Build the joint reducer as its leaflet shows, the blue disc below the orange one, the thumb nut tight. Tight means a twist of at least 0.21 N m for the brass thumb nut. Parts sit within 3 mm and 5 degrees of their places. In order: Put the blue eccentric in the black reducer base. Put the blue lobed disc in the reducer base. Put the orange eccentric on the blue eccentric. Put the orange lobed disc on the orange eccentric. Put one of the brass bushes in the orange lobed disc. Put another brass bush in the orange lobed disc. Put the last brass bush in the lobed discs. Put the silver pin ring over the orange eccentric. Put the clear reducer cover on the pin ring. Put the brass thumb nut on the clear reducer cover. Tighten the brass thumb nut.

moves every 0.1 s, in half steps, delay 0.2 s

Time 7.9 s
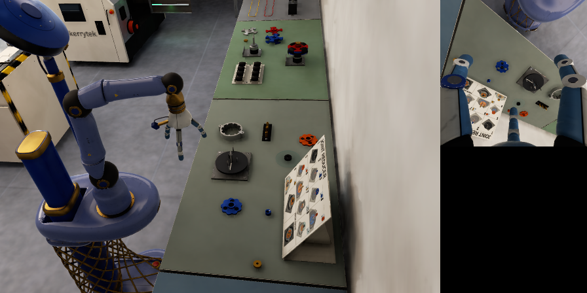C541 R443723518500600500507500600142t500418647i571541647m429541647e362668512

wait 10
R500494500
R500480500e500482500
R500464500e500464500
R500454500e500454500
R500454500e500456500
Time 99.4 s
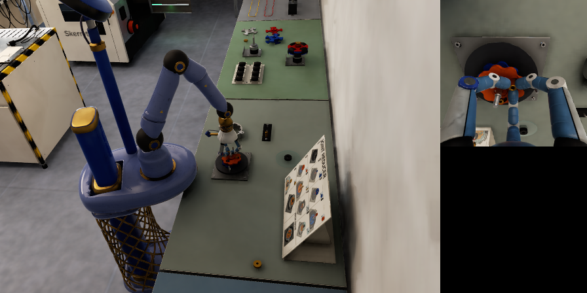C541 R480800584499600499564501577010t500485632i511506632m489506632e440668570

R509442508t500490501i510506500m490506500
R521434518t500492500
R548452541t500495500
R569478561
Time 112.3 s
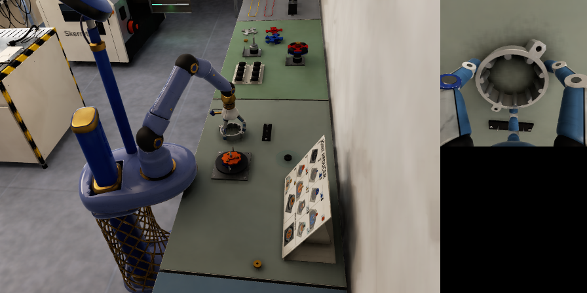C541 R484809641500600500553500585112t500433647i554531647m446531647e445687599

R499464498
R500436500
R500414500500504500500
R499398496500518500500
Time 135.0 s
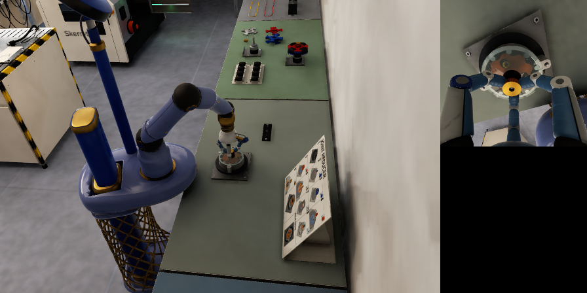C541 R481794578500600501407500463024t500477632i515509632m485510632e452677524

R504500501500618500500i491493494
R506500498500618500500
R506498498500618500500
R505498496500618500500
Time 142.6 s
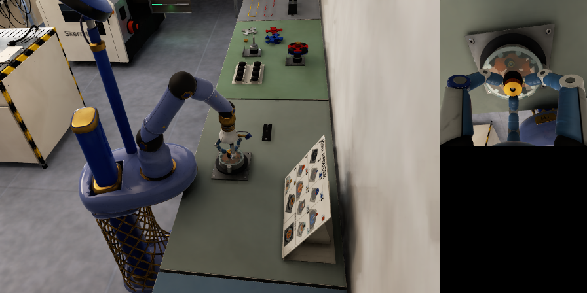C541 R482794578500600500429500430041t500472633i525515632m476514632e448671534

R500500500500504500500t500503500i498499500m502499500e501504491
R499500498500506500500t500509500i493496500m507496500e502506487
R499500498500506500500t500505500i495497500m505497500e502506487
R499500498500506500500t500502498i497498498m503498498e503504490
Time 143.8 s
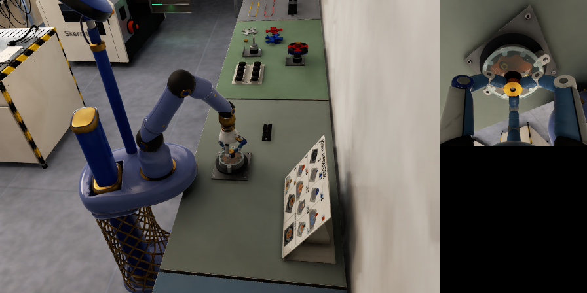C541 R482794578499600501400499491026t500478632i517510631m482511631e446669538

R501498497500620500500i493496496
R501498497500620500500
R499498498500620500500
R499498498500620500500
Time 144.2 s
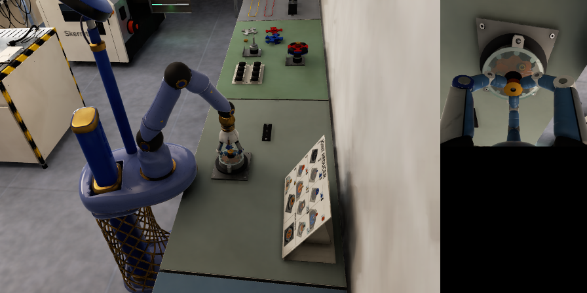C541 R482794578500600501430499571025t500479631i517511631m483511631e443667546

R499498498500620500500
R499498498501620502500
R499498496501618502500
R499498496501618502500
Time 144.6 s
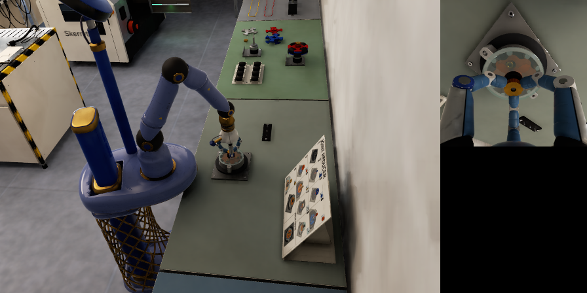C541 R482794578500600501510499599025t500480631i517511631m483511631e441666552

R499498498500620500500
R499498498500620500500t500505497i493495495
R497498499501620502500
R497498499501620502500
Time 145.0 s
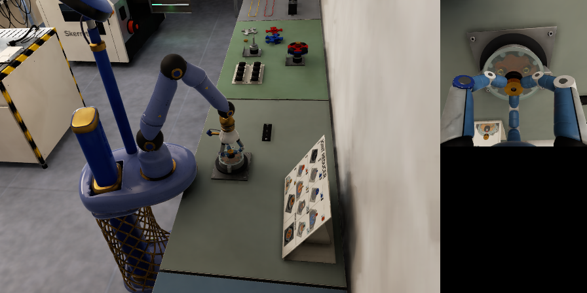C541 R482794578500600501582500557025t500480631i517511631m483511631e439665557

R497498499501620502500
R497498499500618500500
R497498499498620501500
R497498499499620503500
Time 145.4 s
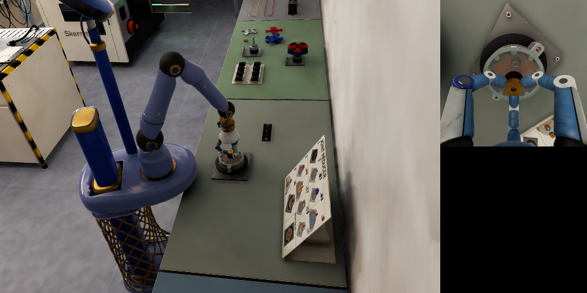C541 R482794578500600501596500473025t500479632i518510631m483511631e437665562

R497500499501620502500
R498500501500620500500
R498498501500620500500
R498498501500620500500
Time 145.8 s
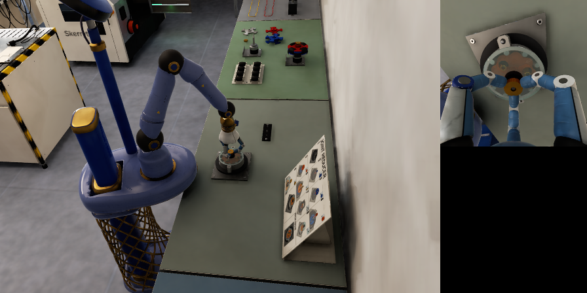C541 R482794577499600501551501414025t500479632i518510631m483510631e436665566

R498498501500620500500
R498498501499620503500
R498498501499618503500
R500500500498618501500
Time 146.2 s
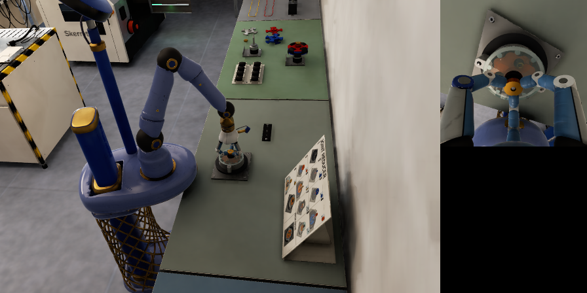C541 R482794577500600501456501410025t500479632i518510631m483510631e434666573

R500500500500620500500
R500498500500618500500e488510540
R500498500501598502500e485516554
R501500502498574501500e484520558
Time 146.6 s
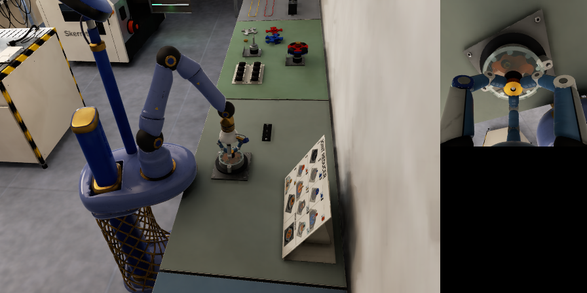C541 R482794577500600501403500476025t500479632i517510630m483510631e432667580

R500498500498542501500
R500498500
R500498500500502500500
R500498500t500503499i496498498m504496497
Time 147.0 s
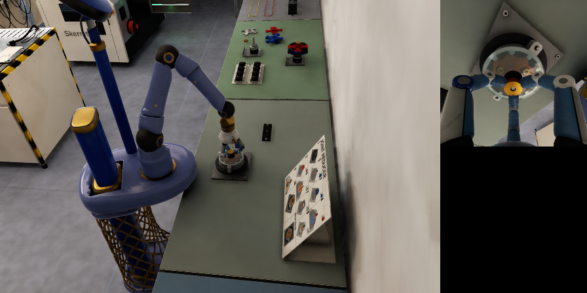C541 R482794577499600500401499511025t500479632i517510630m483510631e430670587

Ri497498498m503497498e498502505
R500498500500496500500t500501499i499499499m501499499
R500500500500490500500t500500499i500500499m501500500e497504510
R500500500500474500500t500499500i501500500m499501500e499504509
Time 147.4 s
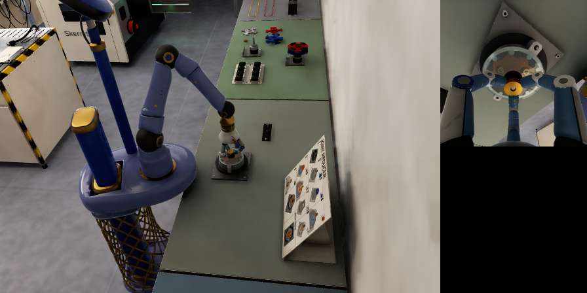C541 R482794577500600500401500510026t500478632i518510631m483510631e429670588

R500500500500454500500t500498500i501501500m499501500
R500500500500428500500t500497500i502501500m498501500
R499498498500406500500t500495500i504502500m495503500
R500498500500392500500i505502501
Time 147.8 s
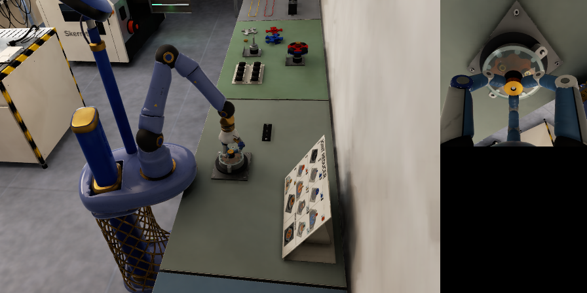C541 R482794577500600500403500478030t500476632i519512631m481511631e430670587

R500500500501388497500m496502501
R500500500501384497500
R497498499500384500500i501501501
R499498498500386500500
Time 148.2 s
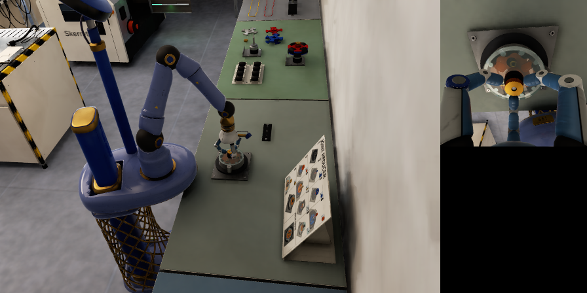C541 R482794578500600500449500414039t500472632i524513632m477513632e432667579

R500500500500386500500
R500500500502384499500
R500498500502384499500
R499498498500386500500
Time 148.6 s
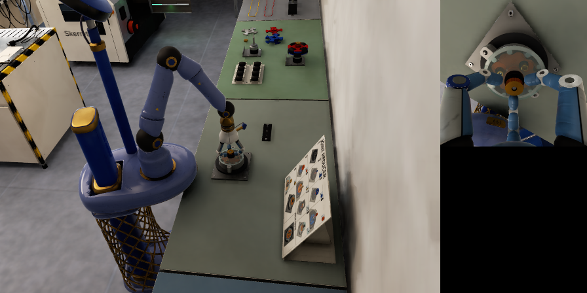C541 R482794578500600500530500405039t500472632i524514632m477513632e434666573

R499500498500386500500
R502500499500384500500
R502500499502386499500
R500500500502386499500
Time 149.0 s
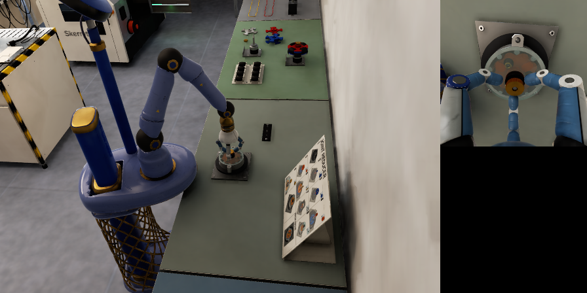C541 R482794577499600500591501459039t500472632i524514632m477513632e436665568

R499500498500384500500
R500498500499384498500
R500498500500386500500
R500500500500386500500
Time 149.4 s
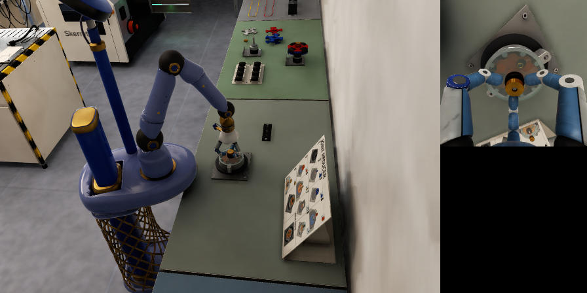C541 R482794577500600501591500541039t500472632i524514632m477513632e437665563

R502500499500384500500
R502500499500384500500
R500500500500386500500
R500500500500386500500
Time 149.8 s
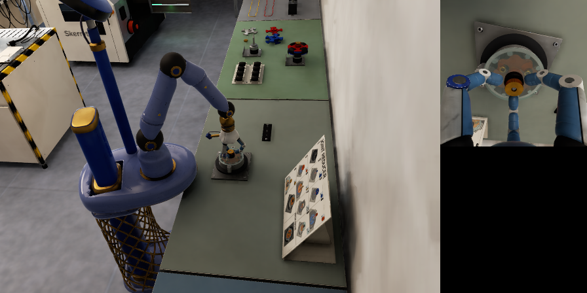C541 R482794577499600500530500595039t500472632i524514632m477513632e439665558

R500500500500384500500
R500500500500384500500
R499500498500386500500
R499500498502386499500
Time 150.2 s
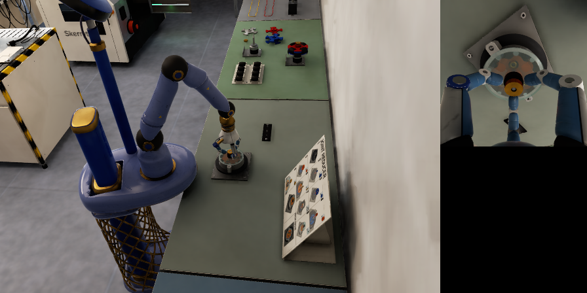C541 R482794578499600500449499586039t500472632i524514632m477513632e441666553

R498500501502384499500
R500500500500386500500
R500500500499386498500
R500500500500386500500
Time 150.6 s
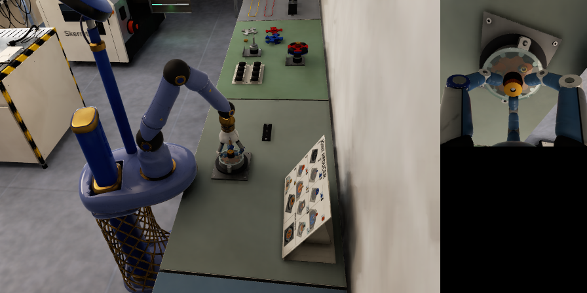C541 R482794578499600500402499519039t500472632i524514632m477513632e444667547

R498500501500388500500
R500500500502404499500e516516454
R499500498500428500500e519522445
R501500497500460500500
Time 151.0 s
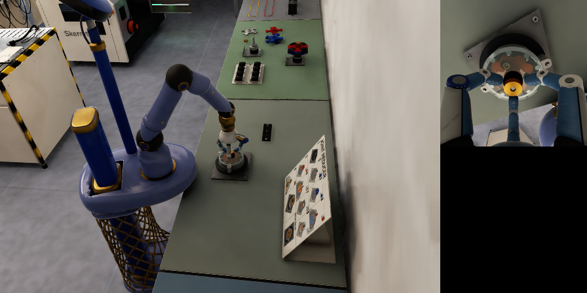C541 R482794578500600500417500444039t500472632i524514632m477513632e446669540

hold
hold
hold
R500498500500502500500t500503500i498499500m502499500e502502493
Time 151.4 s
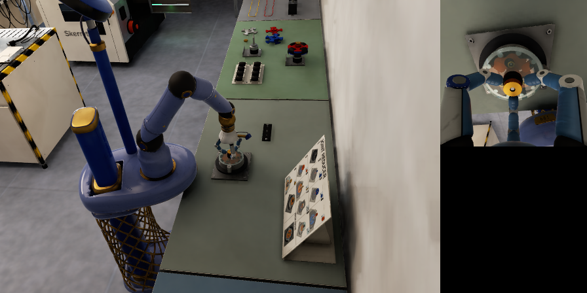C541 R482794578500600500428500430039t500472632i524514632m477513632e448671535

R501498502500504500500t500509500i493496500m507496500e505504490
R501500502500506500500t500501500i499499500m501500500e505506490
R501500502500506500500t500503499i496498498m504498498e504504492
R500500500500510500500t500497500i498498500m503498500e501502496
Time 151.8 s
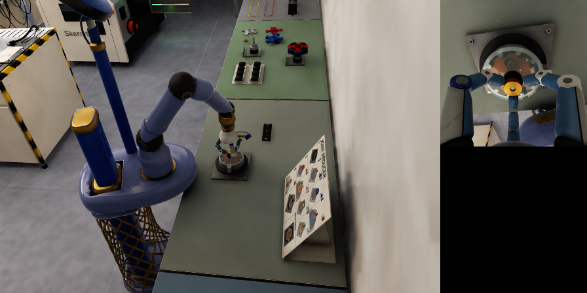C541 R482794578500600500427500432030t500478632i520512632m480511633e449672533

R499500498500518500500i496498501e499498503
R500500500500538500500i497498501m501500501
R500500500500560500500i496498500m498501500
R501500502500586500500t500503499i497499498m503498498
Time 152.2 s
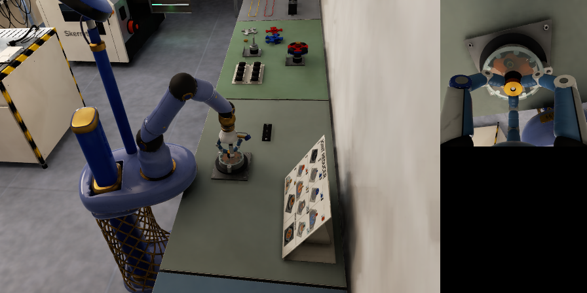C541 R482794578500600500417500444029t500475632i518510633m482511633e449672534

R500500500500608500500t500506498i493497496m508495496e483482544
R501500502500618500500t500509496i490495493m512492493
R501498502500620500500
R502498499500618500500
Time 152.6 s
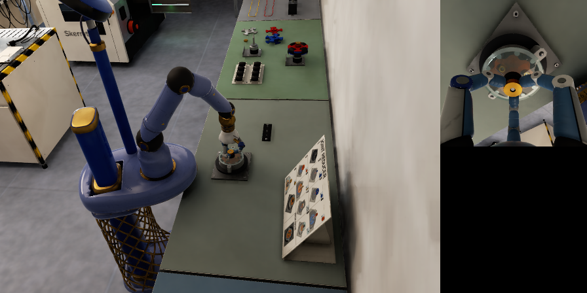C541 R482795578499600500401499514025t500478631i518509632m483511632e446668542

R502498499500620500500i490496494
R502498499500620500500
R500498500500620500500
R499498498500620500500
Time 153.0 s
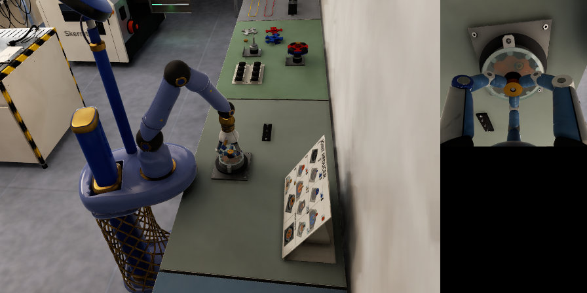C541 R482795578500600501447499585025t500479631i517508632m483511632e443666549

R501498497501620502500
R499498498501620502500
R499498498501620502500
R499498498500620500500
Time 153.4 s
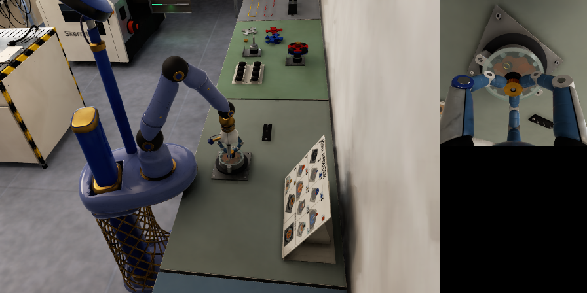C541 R482795578500600501531499595025t500479631i517509632m483511632e441665554

R499498496500620500500
R497498497501620502500
R497498499501620502500
R497498499501620502500
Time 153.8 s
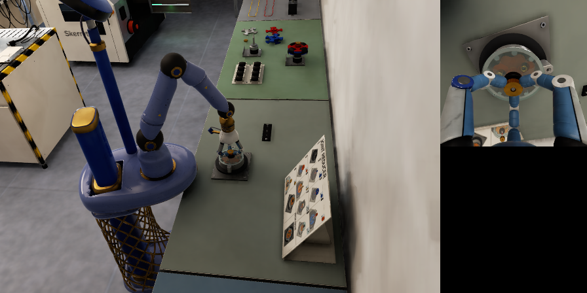C541 R482795578500600501588499547025t500479631i518509632m483511632e439665558

R497498499501620502500
R497498499501620502500
R496498499499620503500i489497494
R496498499499620503500
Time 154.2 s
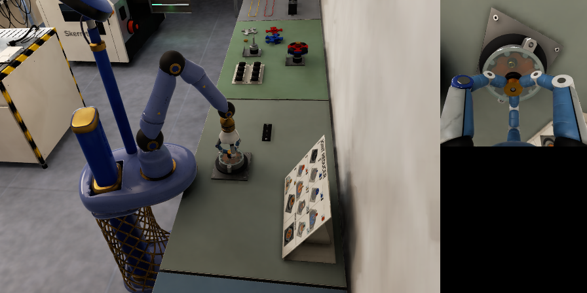C541 R482795578500600501593501463025t500479631i517509632m483511632e438665563

R496498499500618500500
R496498499500620500500
R496498501500620500500
R496498501499620503500
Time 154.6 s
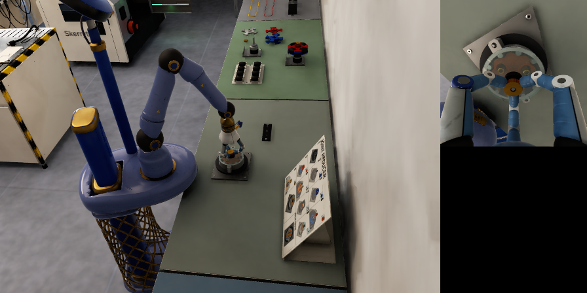C541 R482795577500600501520501402025t500479631i517509632m483510632e436665569

R496498501499620503500
R499498503501618502500
R499498503500620500500
R499498503498620501500
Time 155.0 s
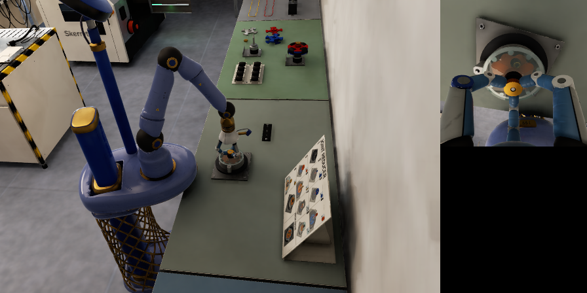C541 R482795577499600501438500422025t500479631i517509632m483510632e434666575

R499498503499616503500m511494493
R499500503499598503500e485514549
R499498503500576500500e481520557
R499498503500542500500
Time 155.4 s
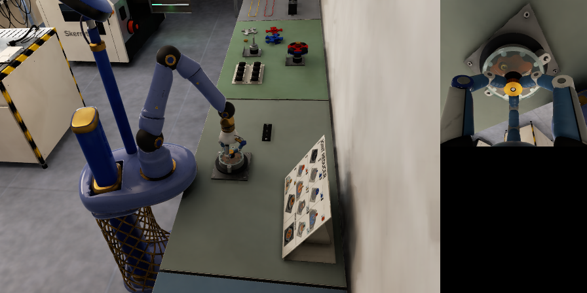C541 R482795577499600501401500484025t500479631i517509632m483510632e432668580

R500498500500514500500
hold
hold
R501498502498496501500t500502499i494498497m505497497e496504508
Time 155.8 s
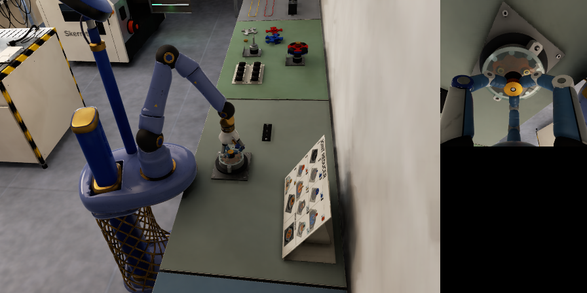C541 R482795577500600501401500511024t500479631i517509632m484511632e430670588

R501498502500490500500t500501500i499500500m501500500e496506512
R501498502500474500500t500499500i501500500m499500500e496504508
R500500500500454500500t500498500i501500500m499501500
R498500501500428500500t500497499i501500499m498501499
